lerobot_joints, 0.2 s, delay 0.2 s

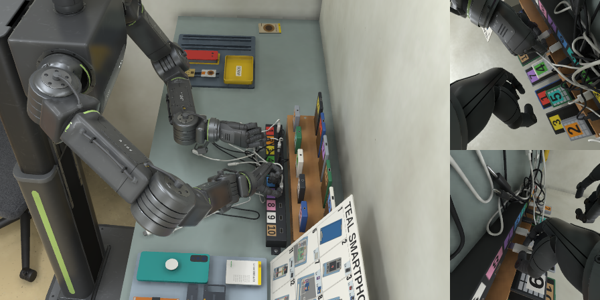R joints 72 37 -121 98 -49 -31 62, 549 -64 56, 86 5 -50, -2 100 7, 4, tips 15 27 90, 16 50 92, 6 38 55, -8 36 49, -18 34 44. L joints 23 22 -73 109 -60 -76 8, 484 46 139, 79 60 -14, -61 77 -18, 13, tips 14 -22 90, 14 -57 91, 5 -36 62, -8 -34 56, -18 -33 50. Torso joints 792. Base. Camera 492 -991 1109, -7 70 -71, 99 11 0
{"right_j1.pos": 72.0, "right_j2.pos": 37.1, "right_j3.pos": -120.9, "right_j4.pos": 97.7, "right_j5.pos": -49.0, "right_j6.pos": -30.9, "right_j7.pos": 61.7, "right_grip.pos": 5, "right_thumb_x.pos": 14.8, "right_thumb_y.pos": 26.9, "right_thumb_z.pos": 90.4, "right_index_x.pos": 15.6, "right_index_y.pos": 49.9, "right_index_z.pos": 92.1, "right_middle_x.pos": 5.7, "right_middle_y.pos": 37.6, "right_middle_z.pos": 55.2, "right_ring_x.pos": -8.1, "right_ring_y.pos": 35.8, "right_ring_z.pos": 49.1, "right_little_x.pos": -18.4, "right_little_y.pos": 34.5, "right_little_z.pos": 44.2, "left_j1.pos": 22.9, "left_j2.pos": 21.5, "left_j3.pos": -73.1, "left_j4.pos": 108.9, "left_j5.pos": -60.5, "left_j6.pos": -75.5, "left_j7.pos": 8.4, "left_grip.pos": 16, "left_thumb_x.pos": 14.2, "left_thumb_y.pos": -21.6, "left_thumb_z.pos": 90.2, "left_index_x.pos": 14.3, "left_index_y.pos": -57.3, "left_index_z.pos": 91.5, "left_middle_x.pos": 5.5, "left_middle_y.pos": -36.4, "left_middle_z.pos": 62.5, "left_ring_x.pos": -8.5, "left_ring_y.pos": -33.8, "left_ring_z.pos": 55.6, "left_little_x.pos": -18.0, "left_little_y.pos": -33.2, "left_little_z.pos": 50.2, "t1.pos": 792.0, "forward.pos": 0.0, "left.pos": 0.0, "turn_left.pos": 0.0}

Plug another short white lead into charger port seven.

{"right_j1.pos": 71.3, "right_j2.pos": 36.9, "right_j3.pos": -120.8, "right_j4.pos": 97.2, "right_j5.pos": -49.2, "right_j6.pos": -31.2, "right_j7.pos": 61.7, "right_grip.pos": 0, "right_thumb_x.pos": 15.5, "right_thumb_y.pos": 30.8, "right_thumb_z.pos": 88.6, "right_index_x.pos": 16.2, "right_index_y.pos": 45.9, "right_index_z.pos": 90.0, "right_middle_x.pos": 5.2, "right_middle_y.pos": 37.6, "right_middle_z.pos": 54.6, "right_ring_x.pos": -8.1, "right_ring_y.pos": 35.8, "right_ring_z.pos": 49.2, "right_little_x.pos": -18.2, "right_little_y.pos": 34.5, "right_little_z.pos": 44.3, "left_j1.pos": 22.9, "left_j2.pos": 21.5, "left_j3.pos": -73.1, "left_j4.pos": 108.9, "left_j5.pos": -60.4, "left_j6.pos": -75.5, "left_j7.pos": 8.5, "left_grip.pos": 16, "left_thumb_x.pos": 13.7, "left_thumb_y.pos": -21.1, "left_thumb_z.pos": 90.5, "left_index_x.pos": 14.5, "left_index_y.pos": -57.6, "left_index_z.pos": 91.5, "left_middle_x.pos": 5.5, "left_middle_y.pos": -37.0, "left_middle_z.pos": 62.4, "left_ring_x.pos": -8.5, "left_ring_y.pos": -33.9, "left_ring_z.pos": 55.9, "left_little_x.pos": -17.2, "left_little_y.pos": -33.3, "left_little_z.pos": 50.2, "t1.pos": 792.0, "forward.pos": -0.1, "left.pos": -0.2, "turn_left.pos": 0.0}
